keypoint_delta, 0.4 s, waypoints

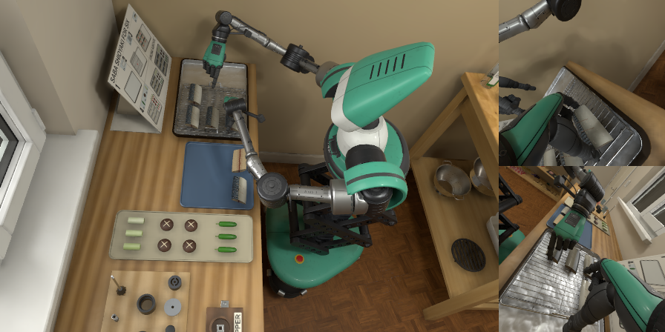R 2 1074 1108, 0 100 1, -23 1 -97, 71, tips 15 -12 123, 16 103 125, 6 44 75, -10 40 66, -22 39 60. L 71 1156 961, -20 98 5, -23 1 -97, 59, tips 16 3 125, 14 -97 126, 6 -45 63, -10 -43 56, -22 -42 51. Base. Camera 1191, 10 84 54, 99 -12 0

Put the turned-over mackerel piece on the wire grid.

R500500500501501504499501496t500501500i500503499m500500499r500500500l500500500 L511506498478495499480495508t500502500i502497500m500500501r500500500l500500500
